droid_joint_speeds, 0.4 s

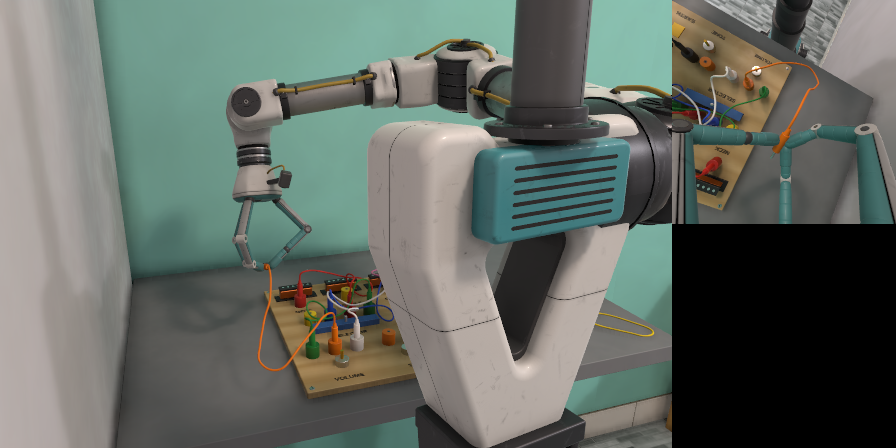R joints 104 13 -101 88 121 -84 -8, 506 70 128, -34 7 -94, 19 98 0, 5, tips 0 -12 165, 4 5 165, -5 5 165. Torso joints 334. Base. Camera -316 320 516, 86 -40 -31, -43 -90 -1

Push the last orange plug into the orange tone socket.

[-0.03, 0.66, -0.05, 0.52, 0.25, 0.35, 0.55, 0.99, 0.000, 0.000, 0.000, 0.000, 0.000, 0.000, 0.000, 0.000, 0.000, 0.012, 0.000, 0.000, 0.000]
